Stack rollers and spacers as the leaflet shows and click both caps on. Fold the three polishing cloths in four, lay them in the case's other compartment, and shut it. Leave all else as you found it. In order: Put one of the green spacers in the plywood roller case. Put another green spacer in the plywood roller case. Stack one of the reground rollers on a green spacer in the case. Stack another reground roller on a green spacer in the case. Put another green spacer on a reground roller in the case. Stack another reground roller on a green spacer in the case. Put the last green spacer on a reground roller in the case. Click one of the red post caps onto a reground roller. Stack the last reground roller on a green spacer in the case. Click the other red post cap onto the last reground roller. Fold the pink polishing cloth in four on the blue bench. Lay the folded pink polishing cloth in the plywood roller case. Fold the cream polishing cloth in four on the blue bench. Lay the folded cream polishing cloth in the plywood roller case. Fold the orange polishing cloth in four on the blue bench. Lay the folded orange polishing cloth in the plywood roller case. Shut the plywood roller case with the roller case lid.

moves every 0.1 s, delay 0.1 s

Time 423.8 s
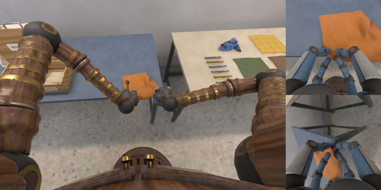C559 R531694368497574567432547444032t500474679i524500679m500525679r474500679e629602324 L476694366497575566568453556027t500522679i524500679m500476679r476500679e410569349

R499497500t500504501i494500500m500494500r506500500 L500497500t500495500i495500500m500505500r505500500
R499497500t500504500i494500499m500494499r506500499 Lt500495500i494500500m500505500r505500500
Rt500505500i496500500 L499498500i494500500m500505500r505500500
R500499499t500502499i497500499 L499498500i497500499m500502499r502500499
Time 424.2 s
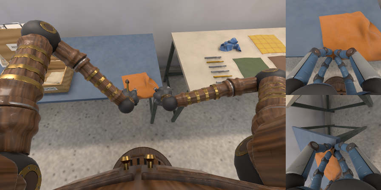C559 R531693369497574567432547444020t500479679i518500679m500518679r481500679e629602324 L476693366497575566568453556016t500516679i518500679m500481679r481500679e410568349

Rt500509495i487500493m500487493r513500493 Lt500491496i487500493m500514493r513500493
Rt500515491i477500486m500477486r523500486 Lt500484491i477500485m500524485r523500486
R499499499t500518489i474500482m500473482r526500482 Lt500481488i473499481m500529481r528500481
Rm498477484r524501484 Lr526500483
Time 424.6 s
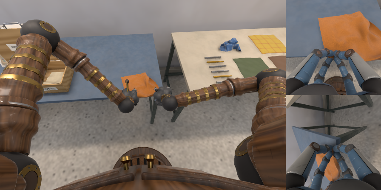C559 R531693369497574567432547444007t500484677i512501676m502511676r488499676e629602324 L476693366497575566568453556006t500511678i511502677m499486677r486500677e410568349

Ri477499484 Li477498484m501525483
Rt500515491
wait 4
R500495500499500500500 L499495501500500500500
R501490501498500500500 L499490502499500500500
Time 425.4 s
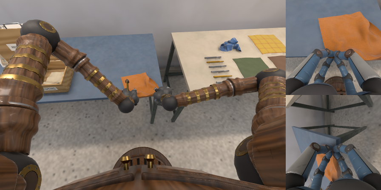C559 R531693369497575566432547444006t500485676i511501676m502511676r488498676e629602324 L476693366497575566568453556005t500511677i510502676m499487677r487501677e410568349

R502484502497500500500 L499485502497500500500e487488497
R503480503496500500500 L499480502496500500500
R503475505495500500500 L499475504495500500500
R504471507494500499500 L499471506494500500500e483474493
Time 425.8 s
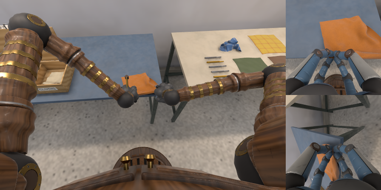C559 R532686370497578562432544441006t500485676i511501676m501511676r488498676e631596325 L476686367497578563568456559005t500511677i510502676m499487677r487501677e406562348

R504470508494500499500 L500470507494500499500e484472492
R503470510494500500500 L499471509495500499500
R503471512495500500500 L499471512495500500500
R503472513496500500500 L500472513496500500500e489476492
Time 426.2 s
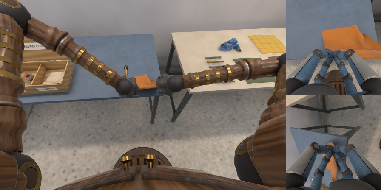C559 R534673374497583555432539438006t500485676i511501676m501511676r488498676e634582327 L476673371497583556568460562005t500511677i510502676m499487677r487501677e401548345

R502473515496500500500 L500473515496500500500e483487491
R502473516497500499500 L499473516496500500500
R501473516497500499500 L499474516496500499500e489484491
R501473516496500500500e497473504 L499473516497500500500e485494492
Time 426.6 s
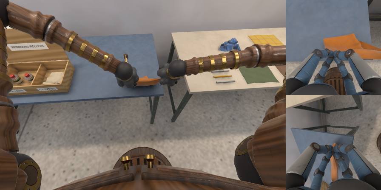C559 R535661381497586551433536435006t500485676i511501676m501511676r488498676e635570328 L477661378497586550568464564005t500511677i510502676m499487677r487501677e395539341

R502473517496500500500 L499473515497500500500e488494493
R502473517496500499500 L499474516496500500500e496486494
R502474517497500499500 L500475517496500500500e497490495
R502475518497500500500 L499475518497500500500e492502496
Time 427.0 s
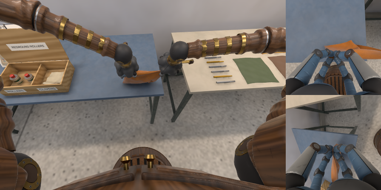C559 R536650388498589545433532433005t500486676i511501676m501511676r488498676e634558329 L477649385498589545568468566005t500511677i510502676m499487677r487501677e391534338

R502476519496500500500 L499476518497500500500e492502497
R501476520496500500500 L498477519497500500500
R501476521497500499500 L498477520497500500500
R502478521498501499500 L499478521497499500500
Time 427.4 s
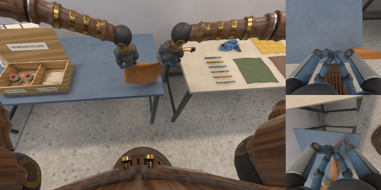C559 R536639397497592540433528431005t500486676i511501676m501511676r488498676e632550330 L477639394498591541568471568005t500511677i510502676m499487677r487501677e388532336

R501479522498501500500 L499479522498499500500
R501479523498500500500 L499479522498500500500
R501480524498500499500 L498480523498500500500
R500481524498500499500e486491509 L498481524498500500500
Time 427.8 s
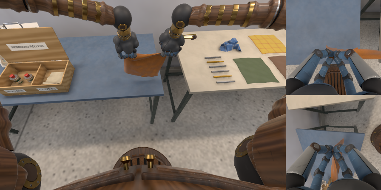C559 R537630406498593536433526430005t500486676i511501676m501511676r488498676e629546331 L477630403498593537567474569005t500511677i510502676m499487677r487501676e390529335

R500481524498500500500 L497481524497500500500
R500480523498500500500 L497481523
R501483520498500499500 L498484520499500501500
R501486516498501499500 L499487516498500501500
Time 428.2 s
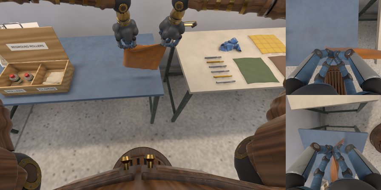C559 R537622417498595532433523429005t500486676i511501676m501511676r488498676e624542334 L477621414499594533567476570005t500511677i510502676m499487677r487502676e392528336

R501489512 L498490512
R500492508500500500500 L498493508
R500496504
L498499500
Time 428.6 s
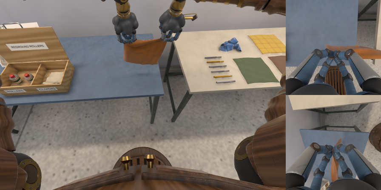C559 R537618422498595531433521429005t500486676i511501676m501511676r488498676e621541336 L477617419499595531567478570005t500511677i510502676m499487677r487502676e395528337

hold
hold
hold
hold
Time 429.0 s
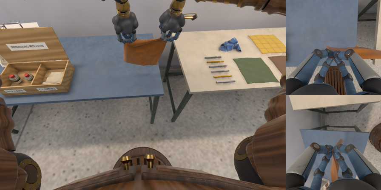C559 R537618422498595531433521429005t500486676i511501676m501511676r488498676e621541337 L477617419499595531567478570005t500511677i510502676m499487677r487502676e395528337

hold
hold
hold
hold
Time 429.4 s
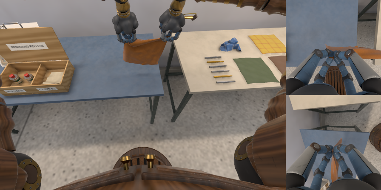C559 R537618422498595531433522429005t500486676i511501676m501511676r488498676e621541337 L477617419499595532567478570005t500511677i510502676m499487677r487502676e395528337

hold
R501503498 L499504498
R502507498 L500508498
R502512498501501499500e499505502 L500512498
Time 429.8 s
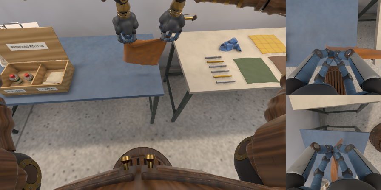C559 R537619422498595531433522429005t500486676i511501676m501511676r488498676e621542337 L477618419499595531567478570005t500511677i510502676m499487677r487502676e395528337

R503515497502501499500e499506502 L500516497501500501500
R503518496502500500500e502511501 L501520496502499501500
R503522494502500500500e504514500 L501522495
R503522491502500500500e504514500 L501522492502500500500
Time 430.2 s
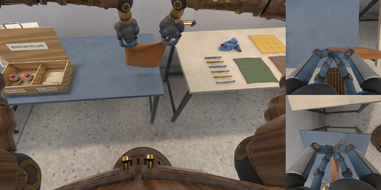C559 R538626421498594533433523430005t500486676i511501676m501511676r488498676e622544336 L479626418498594533567477570005t500511677i510502676m499487677r487502676e396531338

R503520488502500500500e506512498 L501522488502500500500
R502518485503501500500 L500519485502500501500
R501518482503500500500 L499518482503500501500
R501517481502500500500 L499517481
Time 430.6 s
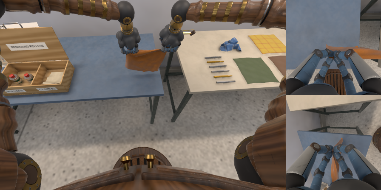C559 R538634416498593536432526431005t500486676i511501676m501511676r488498676e625548335 L480634413498593535567475570005t500511677i510502676m499487677r487502676e395534339

R501517481502500500500 L499517481502500500500
R501516481502500500500 L499517481502500501500
R501516480502500500500e505508497 L499518480502500501500
R502516480502500500500 L500517480502500500500
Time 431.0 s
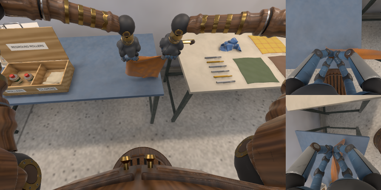C559 R539642409498592539432528432005t500486676i511501676m501511676r488498676e629552333 L480642406498592539567473569005t500511677i510502676m499487677r487502676e393535339

R501515480502500500500 L500516480502500500500
R501515479 L499515479
R501515479501500499500 L499515479501500501500
R501515479 L500515479
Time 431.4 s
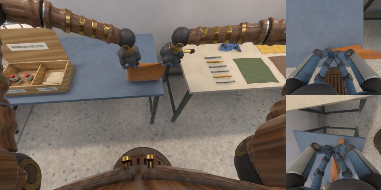C559 R539649400498591541432529432005t500486676i511501676m501511676r488498676e632555330 L480649397498591541567471568005t500511677i510502676m499487677r488502676e392538339

R501514479501500500500 L500515479501500500500
R501513479 L499514479501500500500e502507502
R501514479e502509498 L499514479
R501513479501501500500e502508498 L500514479501500501500e502506503
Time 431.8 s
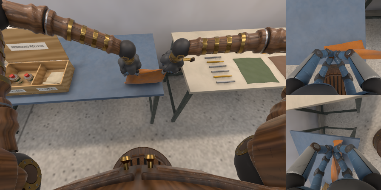C559 R540655392498590543433530433005t500486676i511501676m501511676r488498676e635560328 L480655389498591542567470568005t500511677i510502676m499487677r488502676e392541340

R501513479 L500514478e503511504
R501512478 L500512478
R501510478 L500511478
R501509477 L500509477
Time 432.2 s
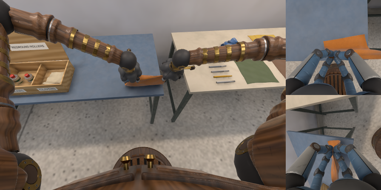C559 R540661383498590544432531433005t500486676i511501676m501511676r488498676e636564327 L481661380497590543568470567005t500511677i510502676m499487677r488502676e393545341

R501507476499500500500 L500507476499500500500
R501506476498500499500 L500506475498500500500
R501505476498500499500 L500506475498500500500
R500504476498500500500 L500505476498499500500e504503502
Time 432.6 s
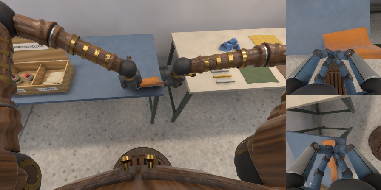C559 R541664373499591542432530433005t500486676i511501676m501511676r488498676e638567325 L481664370498591542568471568005t500511677i510502676m499487677r488502676e392548342

R501504476498500500500 L500504476498500500500e502503501
R502505475498500500500 L500504476498500500500e501506501
R501504476498500500500 L500505476498500500500e503506502
R500503480498500499500 L500504479498500501500e503504503
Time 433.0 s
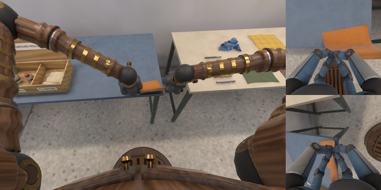C559 R541666363498592540432528432005t500486676i511501676m501511676r488498676e640569322 L482666359498592539567472569005t500511677i510502676m499487677r488502676e393550342

R500504483498500499500 L500504483
R500503487 L500503487499500500500
R500501490 L499501490
R500500494
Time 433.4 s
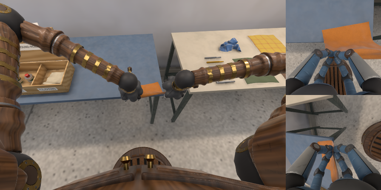C559 R542668356499592538432527431005t500486676i511501676m501511676r488498676e641571322 L482668353498593538567474569005t500511677i510502676m499487677r488502676e394553343

L499500498
L499500499
hold
hold
hold
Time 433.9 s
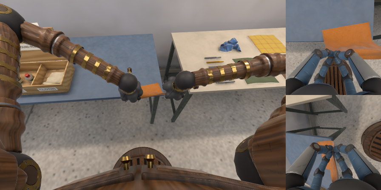C559 R542668355499593538432527431005t500486676i511501676m501511676r488498676e641572321 L482668352498593537567474569005t500511677i510502676m499487677r488502676e394553343

R499495499499500500500 L498497499499500500500
R498491499 L498494499
R497487500499500500500 L497490499499500500500
R496483500498500500500 L496488499498500500500
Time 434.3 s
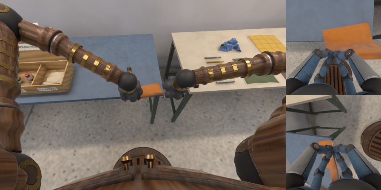C559 R541666355498593537432526431005t500486676i511501676m501511676r488498676e641570322 L482667352498593536567474570005t500511677i510502676m499487677r488502676e394552343

R495478499497500499500 L495485499497500500500
R493474499497500499500 L495483500497500500500
R493473500497500500500 L495482500497500500500
R494473500497500500500 L495482500497500500500
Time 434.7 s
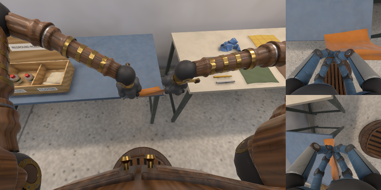C559 R539657355499594533433524430005t500486676i511501676m501511676r488497676e640563324 L480660352498595533567477570005t500511677i510502676m499487677r488502676e391547341

R494473500497500500500 L495482500497500500500e492482492
R493473499496500500500e495478503 L495482499497500500500e492482492
R494472499496499500500 L495482499497500500500e492484492
R494473500497499500500 L495482500497500500500
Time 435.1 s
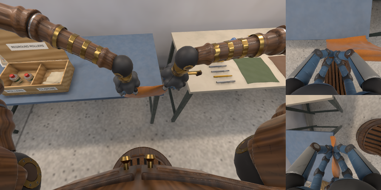C559 R537644355499596528433520429005t500486676i511501676m501511676r488497676e638554325 L479652352498596528567480571005t500511677i510502676m499487677r488502676e387538337

R494477500497500500500 L495485499497500500500
R495480500 L496488499498500500500
R496485500498500500500 L497491500498500500500
R497490499 L498493499
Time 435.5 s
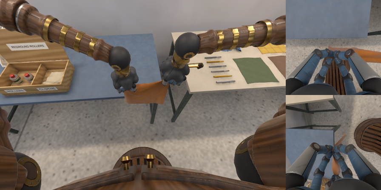C559 R535635355499597525433518428005t500486676i511501676m501511676r488497676e637547325 L477646352499597525567483572005t500511677i510502676m499487677r488502676e384533334

R499494499
L499499499
hold
hold
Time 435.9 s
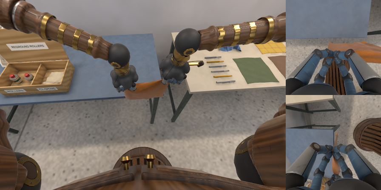C559 R534634355499597524433517428005t500486676i511501676m501511676r488497676e636545325 L477644352499597524567483572005t500511677i510502676m499487677r488502676e384532333

hold
hold
hold
hold
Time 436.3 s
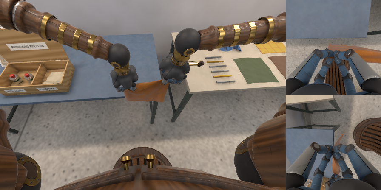C559 R534634355499597524433517428005t500486676i511501676m501511676r488497676e636545325 L477644352499597524567483572005t500511677i510502676m499487677r488502676e384532333

hold
hold
hold
hold
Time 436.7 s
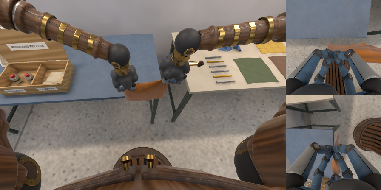C559 R534634355499597524433517428005t500486676i511501676m501511676r488497676e636545325 L477644352499597524567483572005t500511677i510502676m499487677r488502676e384532333

hold
hold
hold
hold
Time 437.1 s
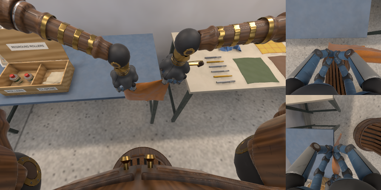C559 R534634355499597524433517428005t500486676i511501676m501511676r488497676e636545325 L477644352499597524567483572005t500511677i510502676m499487677r488502676e384532333

hold
hold
hold
hold
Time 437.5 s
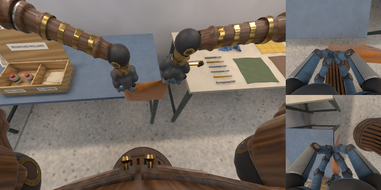C559 R534634355499597524433517428005t500486676i511501676m501511676r488497676e636545325 L477644352499597524567483572005t500511677i510502676m499487677r488502676e384532333

hold
hold
hold
hold
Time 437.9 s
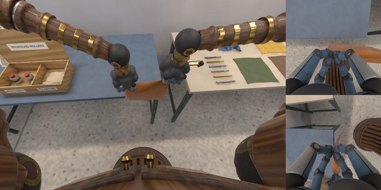C559 R534634355499597524433517428005t500486676i511501676m501511676r488497676e636545325 L477644352499597524567483572005t500511677i510502676m499487677r488502676e384532333

hold
hold
R499501501 L499502500
R499504504499500500500 L499504502
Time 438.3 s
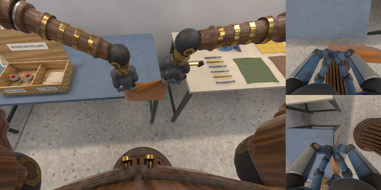C559 R534634355499597524433517428005t500486676i511501676m501511676r488497676e636546325 L477644352499597524567483572005t500511677i510502676m499487677r488502676e384532333

R499507507 L499506504499500500500
R499509509499500500500 L499508506
R499511511498500500500 L499510508499500500500
R499513513498500500500 L499512509498500500500
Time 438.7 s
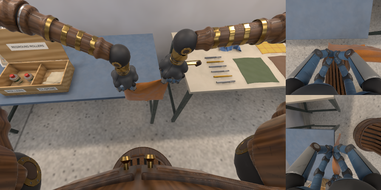C559 R534637359499598522433515427005t500486676i511501676m501511676r488497676e636548326 L477648355499597523567484572004t500511677i510502676m499487677r488502676e384534334

R499514514498500500500e493507507 L499513509
R499514515498500500500e493507507 L499513510499500500500
R499512515498500500500 L499512510499501500500
R499511516498500500500 L499512509499501500500
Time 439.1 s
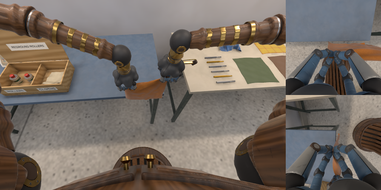C559 R534644366499598518433513427005t500486676i511501676m501511676r488497676e633551329 L477654359499598520567486573005t500511677i510502676m499487677r488502676e385539336

R498509518497501500500 L498512510499500500500
R498507519497501500500 L498511510499500500500
R498505520497500499500 L498510511498500500500
R499505520496500499500 L499509512497500500500
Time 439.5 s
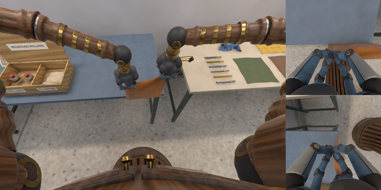C559 R533648374499599513433509427005t500486676i511501676m501511676r488497676e631555332 L477659364499598517568488573005t500511677i510502676m499487677r488502676e385543337

R499506520496500500500 L498507514497500500500
R500507520497500500500e489506509 L498506515496500499500
R499508518497500500500 L498505515496500499500
R499509518497500500500 L498506515496500500500
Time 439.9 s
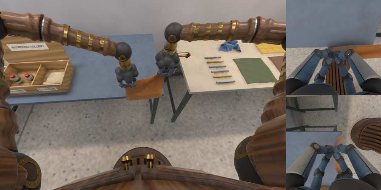C559 R533653383500600506433504426005t500486676i511502676m501511676r488497676e626560335 L477664371500599511567492573005t500511677i510502676m499487677r488502676e386548338

R499510518496500500500 L498507514496500500500
R499510518497500499500 L498506514496500500500
R499511517497500499500 L498507514496500500500
R499511517497500500500 L498508514497500500500
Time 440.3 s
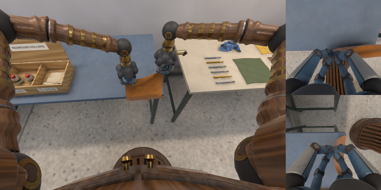C559 R532658391500600500433500426005t500486676i511502676m501511676r488497676e621564339 L476667377500600505567497574005t500511677i510502676m499487677r488502676e388552340

R500512516497500500500e487510508 L498509513497500500500
R499513515497500500500e485508509 L498510512496500500500
R499514515498501499500e484511509 L498510512496500500500
R499514514498501499500e483514509 L498510512496500500500
